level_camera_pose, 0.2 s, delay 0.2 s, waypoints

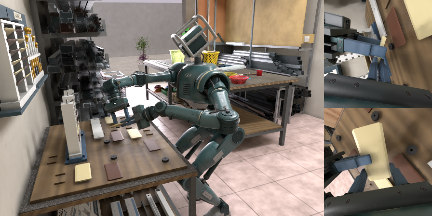R -210 423 1109, 29 87 -39, -92 37 14, 57. L -201 409 1072, -92 37 14, 29 87 -40, 4. Base. Camera 532, -1 30 95, 100 3 0
R447606527529587461408537514057 L450602518408537514529587460004 B500500500

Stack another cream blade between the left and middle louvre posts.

R448606527529587460408537514074 L450602518408536514528588461000
